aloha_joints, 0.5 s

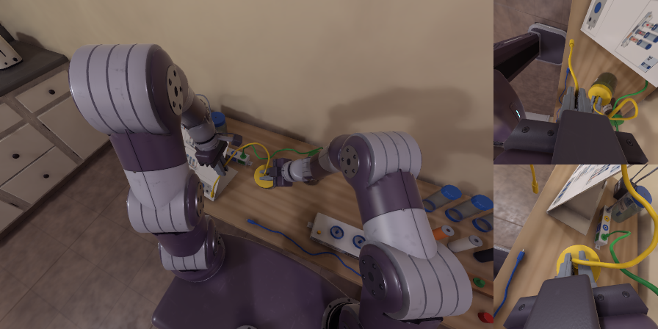R joints -29 31 28 96 -84 -34 -2, 412 148 175, 8 68 -73, 82 37 43, 13. L joints 27 8 0 135 18 44 53, 306 260 283, 2 -23 -97, 100 7 0, 9. Torso joints 802. Base. Camera 8 33 828, 53 25 -81, 42 -91 0
[0.470, 0.133, 0.005, 2.350, 0.318, 0.768, 0.928, 0.10, -0.503, 0.549, 0.491, 1.675, -1.462, -0.598, -0.042, 0.14, 0.802, 0.000, 0.000, 0.000]

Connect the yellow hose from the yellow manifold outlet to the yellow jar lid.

[0.471, 0.133, 0.004, 2.350, 0.318, 0.769, 0.927, 0.07, -0.426, 0.751, 0.274, 1.563, -1.775, -0.704, 0.502, 0.00, 0.802, 0.000, 0.000, 0.000]
